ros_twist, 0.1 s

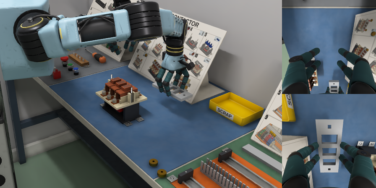R 523 -122 93, 1 0 -100, -94 -34 -1, 49, tips 19 -32 130, 19 34 131, -19 33 131, -19 -32 131. L 413 132 161, 0 0 -100, 96 28 0, 45, tips 19 31 131, 19 -30 131, -19 -30 131, -19 30 131. Base. Camera 9 -1178 681, 31 83 -47, 94 -34 3

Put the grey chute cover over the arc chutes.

right_twist: {linear: {x: -0.281, y: 0.054, z: 0.107}, angular: {x: 0.00, y: 0.00, z: 0.00}}
right_gripper: {position: 0.034}
right_thumb: {thumb_x: 0.000, thumb_y: 0.000, thumb_z: 0.000}
right_index: {index_x: 0.000, index_y: 0.000, index_z: 0.000}
right_middle: {middle_x: 0.000, middle_y: 0.000, middle_z: 0.000}
right_ring: {ring_x: 0.000, ring_y: 0.000, ring_z: 0.000}
left_twist: {linear: {x: 0.000, y: 0.000, z: 0.000}, angular: {x: 0.00, y: 0.00, z: 0.00}}
left_gripper: {position: 0.044}
left_thumb: {thumb_x: 0.000, thumb_y: 0.000, thumb_z: 0.000}
left_index: {index_x: 0.000, index_y: 0.000, index_z: 0.000}
left_middle: {middle_x: 0.000, middle_y: 0.000, middle_z: 0.000}
left_ring: {ring_x: 0.000, ring_y: 0.000, ring_z: 0.000}
cmd_vel: {linear: {x: 0.000, y: 0.000}, angular: {z: 0.00}}
